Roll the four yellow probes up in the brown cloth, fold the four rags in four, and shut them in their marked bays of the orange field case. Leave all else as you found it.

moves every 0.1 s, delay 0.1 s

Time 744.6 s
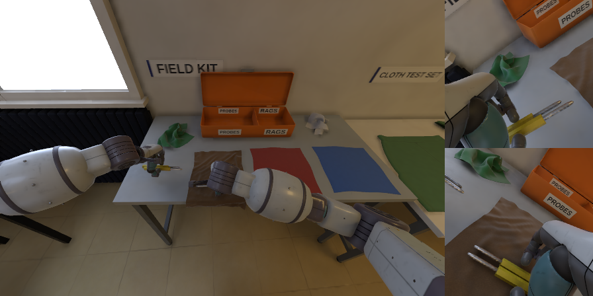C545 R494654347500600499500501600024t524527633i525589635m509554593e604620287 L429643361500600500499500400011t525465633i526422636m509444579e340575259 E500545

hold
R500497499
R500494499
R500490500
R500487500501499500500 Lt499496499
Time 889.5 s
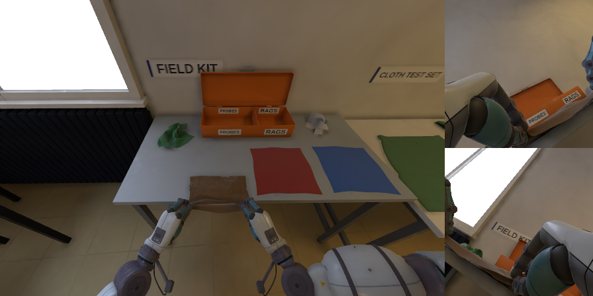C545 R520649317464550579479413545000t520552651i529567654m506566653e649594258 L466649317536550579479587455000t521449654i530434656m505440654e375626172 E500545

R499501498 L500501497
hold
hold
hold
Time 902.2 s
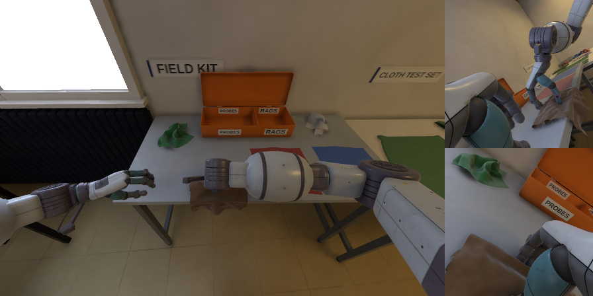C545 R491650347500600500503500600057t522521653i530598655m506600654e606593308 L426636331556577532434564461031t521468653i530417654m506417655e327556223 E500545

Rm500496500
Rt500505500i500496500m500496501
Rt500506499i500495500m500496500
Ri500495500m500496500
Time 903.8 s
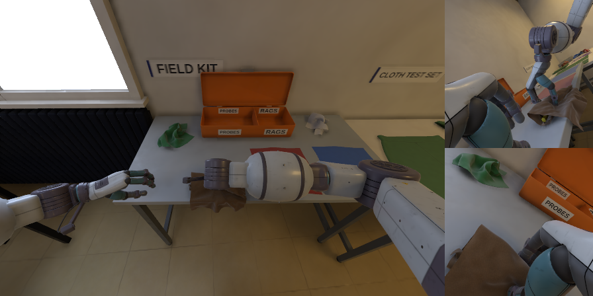C545 R491650347500600500503500600026t522537652i530582654m506585654e606593308 L426636331556577532434564461031t521468653i530417654m506417655e327556223 E500545

Rt500505499i500497499
Rt500505498i500496499m500496499
Rt500505499
hold
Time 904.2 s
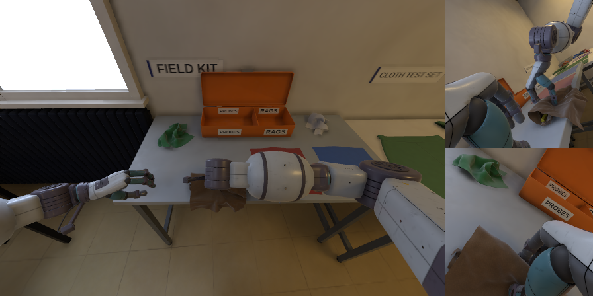C545 R491650347499600500503500600020t522540651i530579653m506582654e606593307 L426636331556577532434564461031t521468653i530417654m506417655e327556223 E500545

Rm500498500
Rt500504499i500498500m500498500
Ri500497500m500497500
Rt500505499
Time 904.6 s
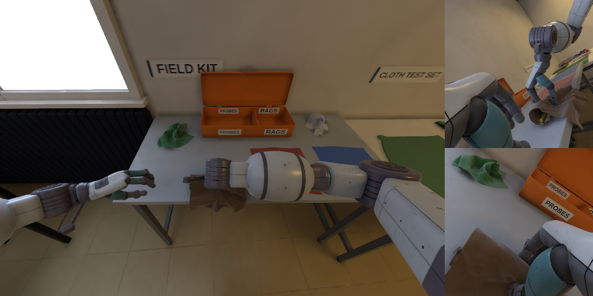C545 R491650347499600500503500600019t522540652i530579654m506581654e607593307 L426636331556577532434564461031t521468653i530417654m506417655e327556223 E500545

hold
Ri500497499m500497499
hold
Rt500505499
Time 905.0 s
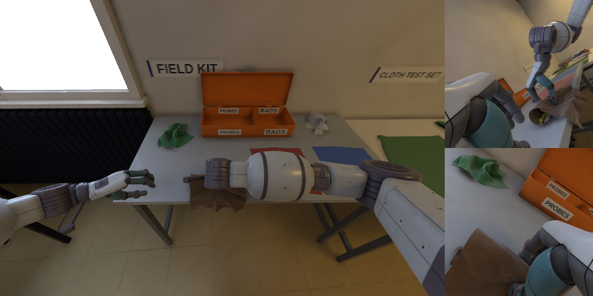C545 R491650347499600500503500600018t522540652i530578654m506580654e607593307 L426636331556577532434564461031t521468653i530417654m506417655e327556223 E500545

hold
hold
hold
hold
hold
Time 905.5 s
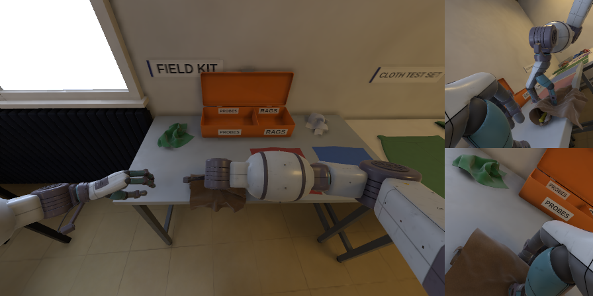C545 R491650347499600500503500600018t522540652i530578654m506580654e607593307 L426636331556577532434564461031t521468653i530417654m506417655e327556223 E500545

hold
hold
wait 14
Rt500501500i500499500m500499500
Rt499495501i500504501m500502500
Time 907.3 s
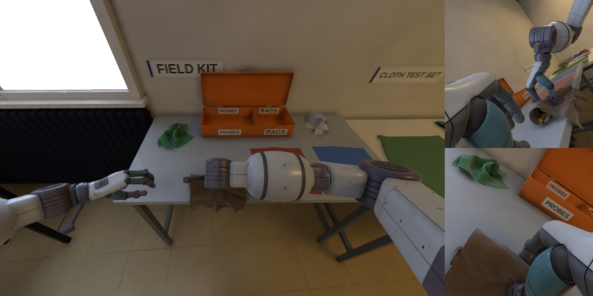C545 R491650347499600500503500600018t522540652i530578654m506580654e607593307 L426636331556577532434564461031t521468653i530417654m506417655e327556223 E500545

Rt499493501i500505501m500503500
Rt499493501i500505501m500503500
Ri500502500m500502500
Rt500497500i500502500m500502500
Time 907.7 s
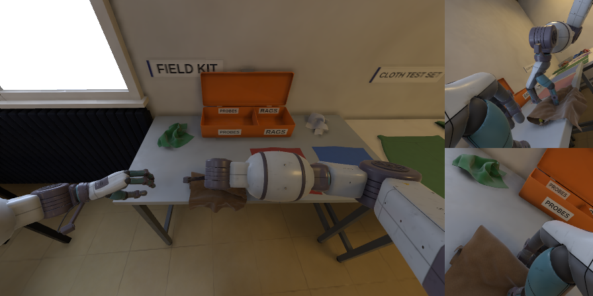C545 R491650347499600500503500600030t521533653i530583655m506583654e607593307 L426636331556577532434564461031t521468653i530417654m506417655e327556223 E500545

Rt500497500i500503500m500503500
hold
hold
Rt500498500i500502500m500502500
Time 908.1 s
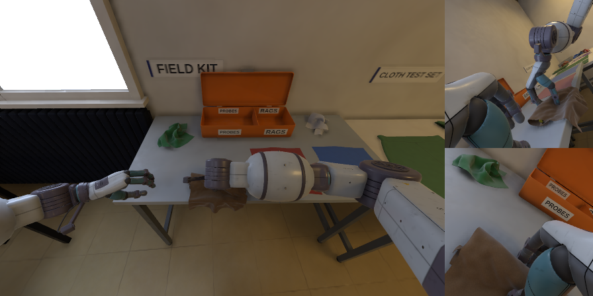C545 R491650347499600500503500600036t521530653i530586655m505586654e607593307 L426636331556577532434564461031t521468653i530417654m506417655e327556223 E500545

R500500500500500499500t500497500i500503500m500503500
hold
hold
Rt501498500i500502500m500502500
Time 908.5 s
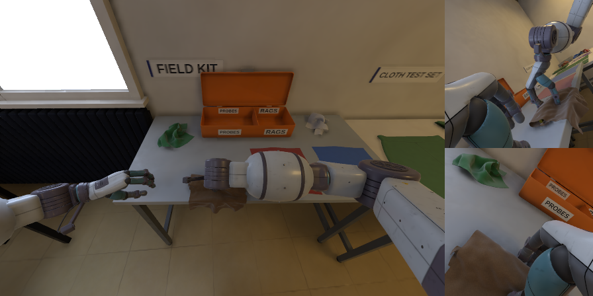C545 R491650347500600500503500600041t521527653i530589655m505589654e606593308 L426636331556577532434564461031t521468653i530417654m506417655e327556223 E500545

Rt501497500i500503500m500503500
hold
hold
Rt500498500i500501500m500502500
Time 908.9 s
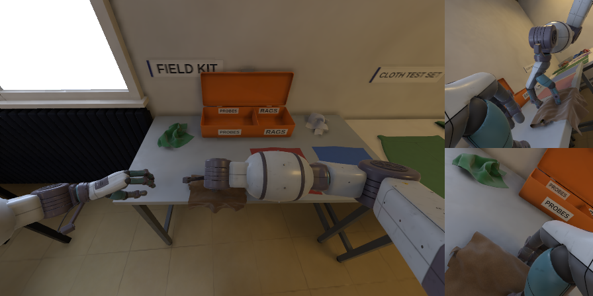C545 R491650347500600500503500600047t522524653i530592655m505592654e606593308 L426636331556577532434564461031t521468653i530417654m506417655e327556223 E500545

Rt500497500i500503500m500503500
hold
hold
hold
